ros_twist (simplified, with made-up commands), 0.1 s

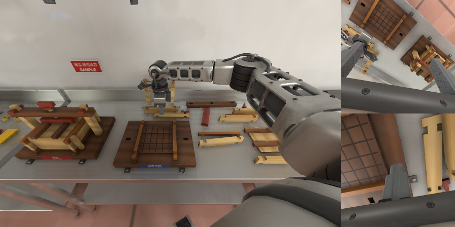R 532 -181 104, 0 0 -100, 90 -43 0, 0. L 402 -38 504, 0 0 -100, 0 100 0, 110. Base. Head -25 42. Camera 116 -36 488, 67 -32 -67, -42 -91 0

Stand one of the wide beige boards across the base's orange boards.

right_twist: {linear: {x: 0.009, y: -0.076, z: -0.031}, angular: {x: 0.39, y: -0.20, z: -0.01}}
right_gripper: {position: 0.000}
left_twist: {linear: {x: 0.000, y: 0.000, z: 0.000}, angular: {x: 0.00, y: 0.00, z: 0.00}}
left_gripper: {position: 0.110}
cmd_vel: {linear: {x: 0.000, y: 0.000}, angular: {z: 0.00}}
head: {pan: 0.00, tilt: 0.00}
